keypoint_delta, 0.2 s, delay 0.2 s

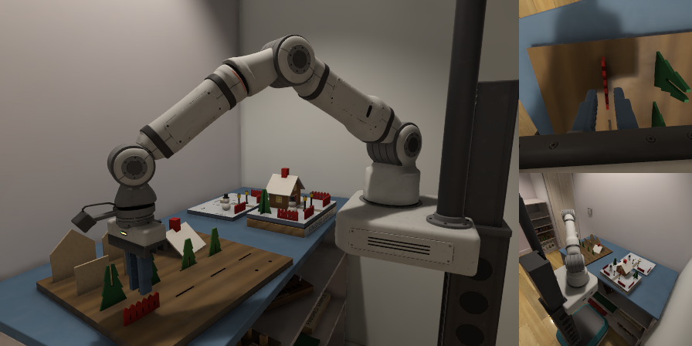R -221 305 554, 0 100 0, -82 0 58, 20. Base. Camera 387, 0 17 98, 100 0 0

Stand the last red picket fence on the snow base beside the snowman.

R501506500499499500499499500
